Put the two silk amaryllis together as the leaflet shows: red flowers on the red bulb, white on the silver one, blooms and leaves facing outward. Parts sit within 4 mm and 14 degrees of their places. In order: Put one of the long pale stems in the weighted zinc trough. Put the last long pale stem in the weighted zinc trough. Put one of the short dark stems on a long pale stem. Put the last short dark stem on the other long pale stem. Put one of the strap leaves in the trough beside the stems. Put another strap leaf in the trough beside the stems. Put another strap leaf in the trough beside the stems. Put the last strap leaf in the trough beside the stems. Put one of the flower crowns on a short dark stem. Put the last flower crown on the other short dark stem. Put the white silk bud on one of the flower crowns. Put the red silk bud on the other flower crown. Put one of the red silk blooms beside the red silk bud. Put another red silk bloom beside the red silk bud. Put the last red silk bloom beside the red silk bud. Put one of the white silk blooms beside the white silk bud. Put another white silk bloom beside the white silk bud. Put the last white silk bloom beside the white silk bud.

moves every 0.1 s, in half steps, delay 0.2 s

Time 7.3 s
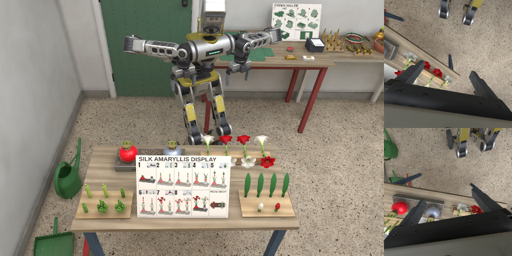C543 R494737584500600500590500543110e426689607 L566729586500600500590500544110e616685637

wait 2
R499500498500504500500
R496500497501508497500
R493500495500514496500
R491500491500520496500e490508510
R490498490502526495500e491506512
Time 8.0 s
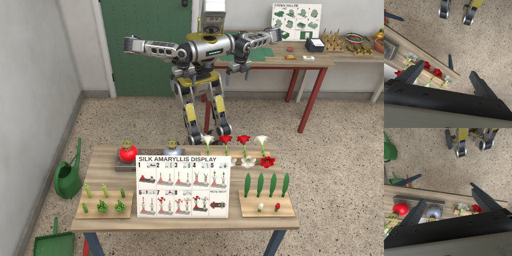C543 R494737583502600500592498538110e425691608 L566729586500600500590500544110e616685637

R487498489503530494500e486512512
R486500487504536491500e484520511
R485502485504540491500e482522512
R484504484506544490500e483528510
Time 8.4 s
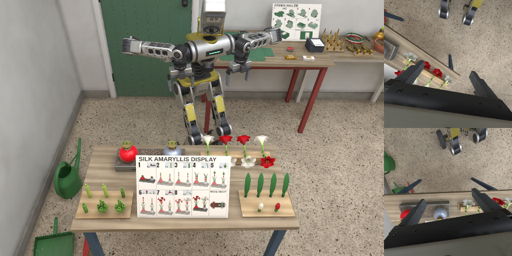C543 R491737581507600501598493517110e422693610 L566729586500600500590500544110e616685637

R484506484507548487500e480532513
R486508483510550485500e483536510
R489508484513552486500e485538506
R492512482516552487500e486540503
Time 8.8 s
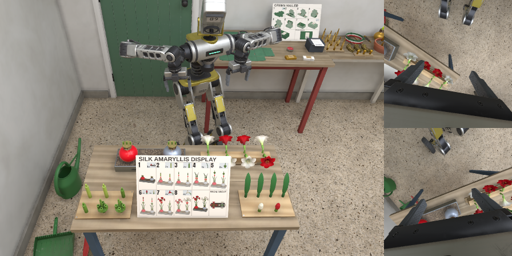C543 R488738577517599502597484481110e418700612 L566729586500600500590500544110e616685637

R495514482517554486500e490544499
R499516482520554487500e493544495
R505518481523552487500e498546488
R513520482525552488500e501548481
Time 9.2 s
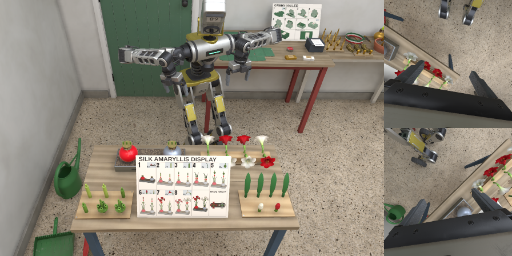C543 R487742573530595507577480439110e416709612 L566729586500600500590500544110e616685637

R517520481526550490500e505544476
R523520483528548493500
R530520483530548497500e516540468
R534520483530546500500e522532465 Le500496500
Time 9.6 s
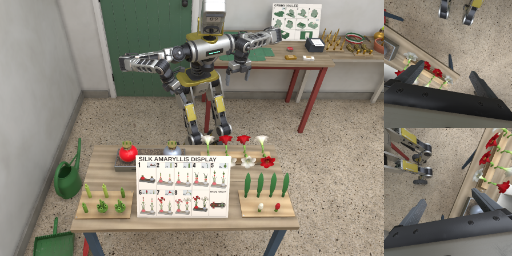C543 R491746569540591513548491413110e417719608 L566729586500600500590500544110e616685637

R540516485529542502500e523522464 Le498498501
R543512483528542505500e527516458
R544512485528540509500e532508455
R543510487526538513500e535500455
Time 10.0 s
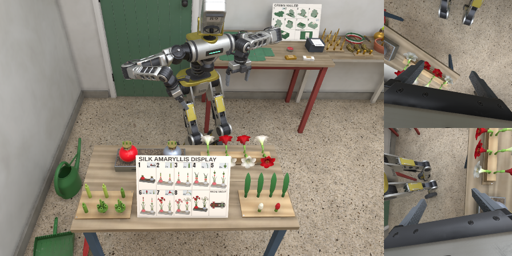C543 R498749566543589518521510403110e423725599 L566729586500600500590500544110e616684637

R543508487522538515500e534490458
R541506487520538519500e535484460
R535502485514538522500e537478463 Le499500498
R531500485511538524500e534472467 Le500498500
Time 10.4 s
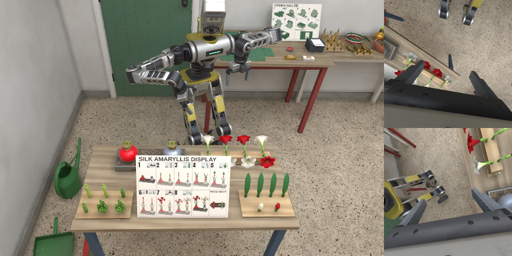C543 R508751563537590523488529405110e430723591 L566729586500600500590500544110e616685637

R526498485509538525500e535466472 Le501498502
R522496481506538524500e536464473
R516494480502538524500e530460481 Le501504497
R510492481499538523500e527454487
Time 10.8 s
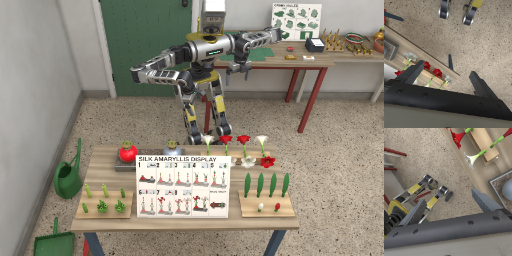C543 R514750559526595519457529415110e438717584 L566728586500600500590500544110e616684637

R505490481498536524500e526456490
R502486478496536521500e526456493
R497488479495534519500e520462496
R496486480494532517500e518462499
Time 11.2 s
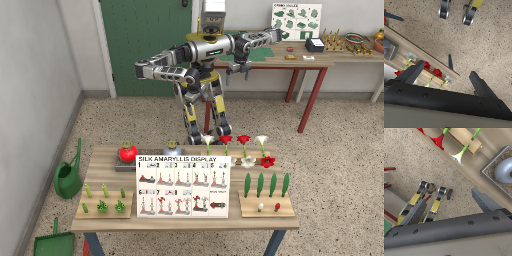C543 R515748555514598511431518430110e444707582 L566729586500600500590500544110e616685637

R494486481493530516500e516466500
R492486482492526514500e514466504
R491488484492522511500e511472503
R493488488493518508500e509476504
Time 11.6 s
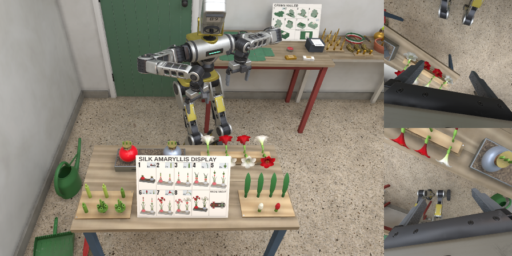C543 R513745551505600504417506445110e447700582 L566729586500600500590500544110e616685637

R492490490495516507500e506482503
R493492492496512505500e504488503
R497496495497506504500
R499498498
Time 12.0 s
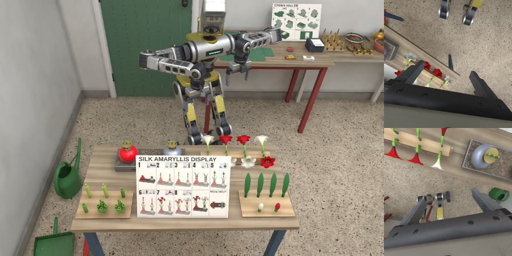C543 R512743549501600501411501454110e448696583 L566729586500600500590500544110e616685637

hold
hold
R513500499499500498460 L514498501500494500500
R527498499496500497460 L536496503500486500500
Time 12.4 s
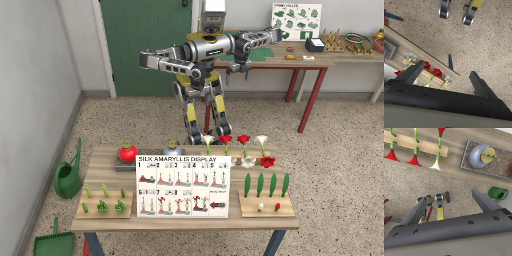C543 R512743549500600500411500454110e449695583 L566729586500600500590500544110e616685637

R546496497495500498460 L562494504500480500500
R561496498495500498466 L583490504500476500500
R570496498495500498500 L601488505500474500500
R567496497494500497500 L614488507500474500500e554504548
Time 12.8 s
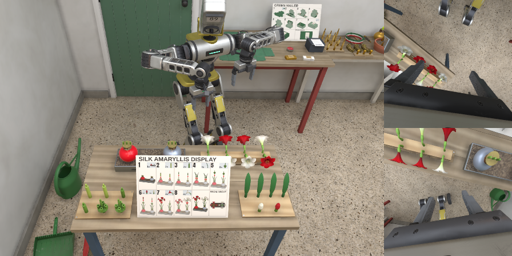C543 R522742548501600497411500454039e455693580 L581727587500600500582500557110e624685641

R553496496 L617488508500474500500e551504550
R535498497496500497500 L618486510500474500500e543506545
R518498499 L619486507502472499500e537508541
L619488507502472499500e531508535
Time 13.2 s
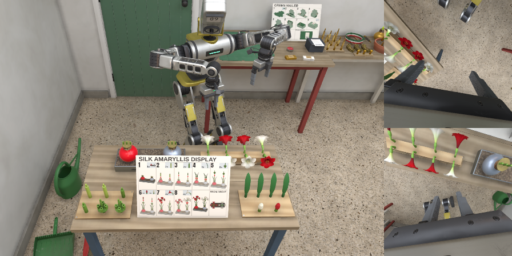C543 R532742548503600493411499454039e464691578 L606724589499600500569501572110e634687652

R500500500 L607488507499474498500e524506530
L592490506499476498500e517506523
L568492503499480498500e510504513
L545496502500484500500e507500508
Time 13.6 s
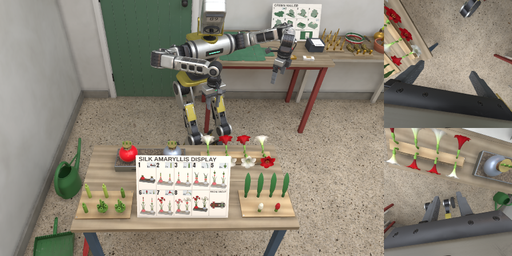C543 R533742548503600493411500454039e464691578 L625722590500600500556500583110e640688658

L522498502500490500500e502500503
L507498501
hold
hold
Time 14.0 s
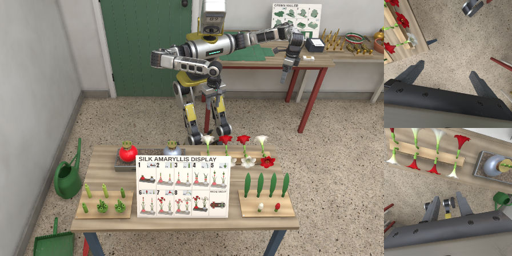C543 R533742548503600493411500454039e464692578 L632722591499600500549500587110e641688659

hold
B500500497
B500500491
B500500485
B500500479
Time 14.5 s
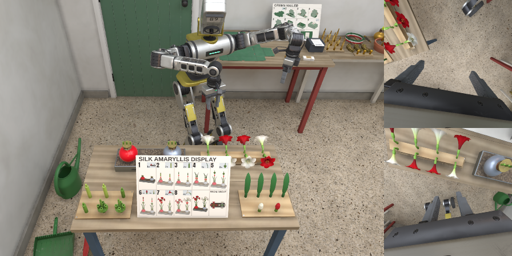C543 R531741548503600493411500455039e463692579 L631722590500600500550500586110e640688658

B500500472
L499500498 B500500466
R497500499 B500500461
B500500455
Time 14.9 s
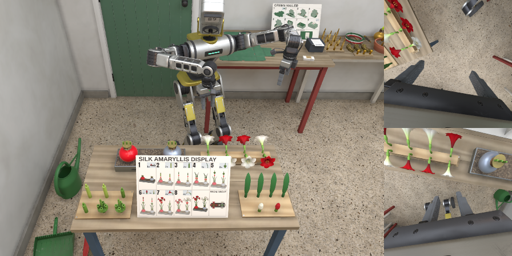C543 R521741548502600493407500463039e455692584 L623721582500600500557500582110e638688649

B500500450
B500500445
B500500440
B500500435
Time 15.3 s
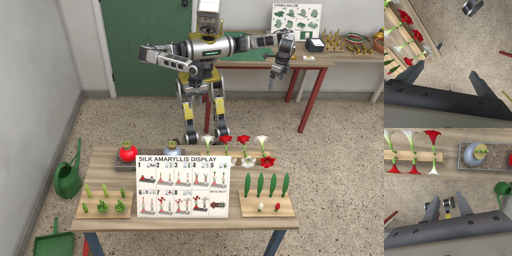C543 R502741550501600493403500476039e442692596 L608722569500600500568500573110e632688633

R498500501 L497500499 B500500431
B500500427
B500500424
B500500421
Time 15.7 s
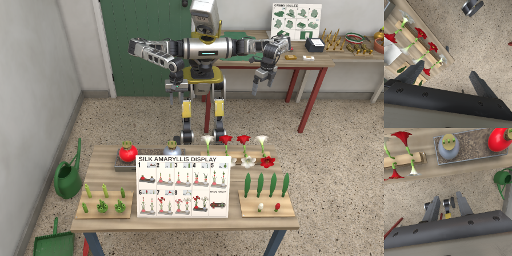C543 R479742556500600493400500494039e427692615 L587722556500600500580500560110e621688613

B500500419
B500500417
B500500415
B500500414
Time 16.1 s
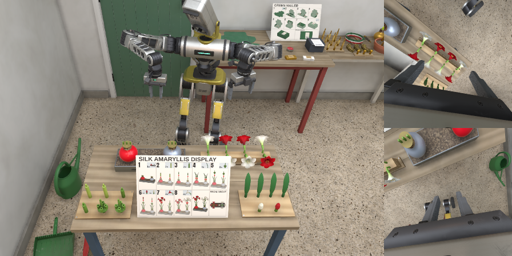C543 R448741574498600493402500520039e414692640 L552722545500600500593500537110e602688592

B500500413
B500500413
B500500413
B500500414
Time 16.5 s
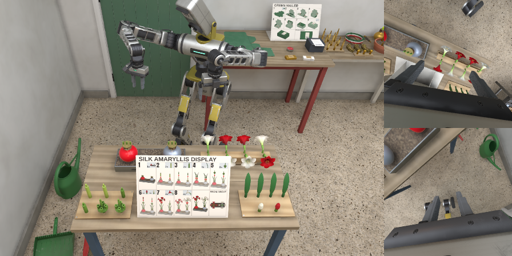C543 R424741597496600493411500545039e408692671 L517722543500600500599500512110e577688576

B500500415
B500500417
B500500419
B500500421
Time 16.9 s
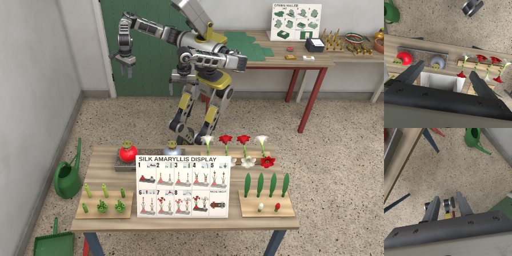C543 R407742626495600495425500566039e410692701 L483722550500600500599500486110e550688566

B500500424
B500500428
B500500432
B500500435
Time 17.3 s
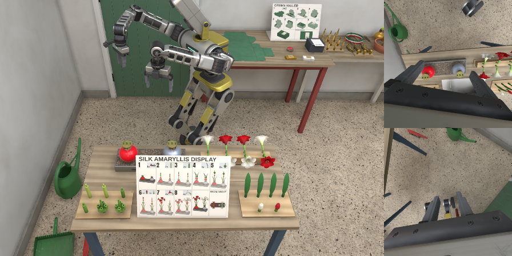C543 R398742651494600496439500580039e418692727 L458722561500600500594500467110e524688564

B500500440
B500500445
L502500499 B500500450
B500500455
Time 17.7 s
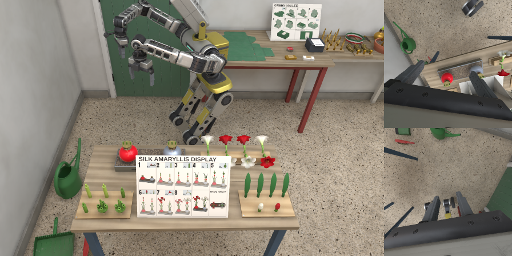C543 R395742678493600497457500590039e428692746 L435722578500600500585500448110e503688567

R499500498 B500500461
B500500467
B500500473
R502500499 B500500479
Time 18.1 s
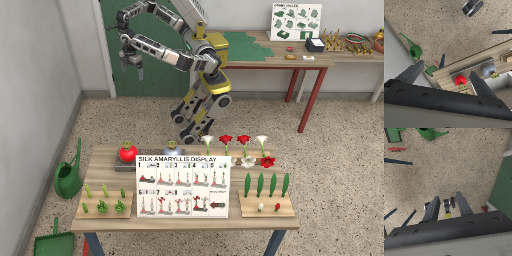C543 R396741694493600498468500595039e437692757 L424722590500600500579500438110e490688570

L501500497 B500500485
R501500497 B500500491
R499500498 B501500498
B503500506
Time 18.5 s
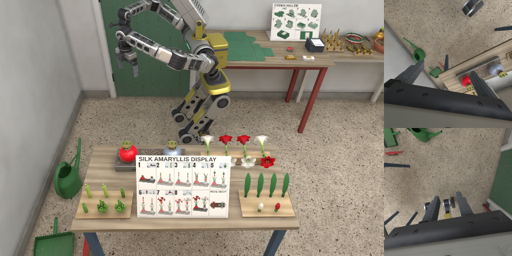C543 R397742700493600498473500596039e441692761 L420722594500600500575500434110e485688572

B507500513
B511500521
R499500498 L501500497 B516500529
B520501537
